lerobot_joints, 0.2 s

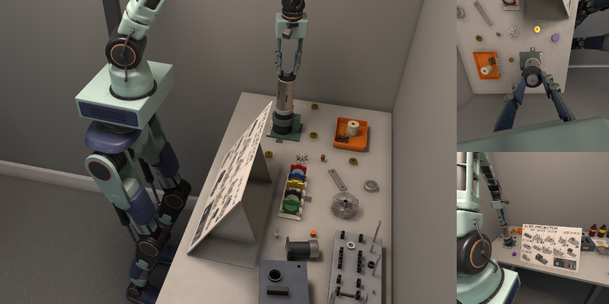R joints -15 27 17 96 -9 57 108, 476 237 267, 0 0 -100, -95 -30 0, 41. Torso joints 427. Base. Camera 697 -1123 1109, -22 71 -66, 95 30 0
{"j1.pos": -15.0, "j2.pos": 27.4, "j3.pos": 17.0, "j4.pos": 96.4, "j5.pos": -9.1, "j6.pos": 57.4, "j7.pos": 107.7, "grip.pos": 30, "t1.pos": 426.6, "forward.pos": 0.0, "left.pos": 0.0, "turn_left.pos": 0.0}

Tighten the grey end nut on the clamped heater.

{"j1.pos": -11.0, "j2.pos": 28.1, "j3.pos": 22.4, "j4.pos": 96.3, "j5.pos": -12.0, "j6.pos": 57.9, "j7.pos": 82.6, "grip.pos": 30, "t1.pos": 426.6, "forward.pos": 0.1, "left.pos": 0.2, "turn_left.pos": 0.0}
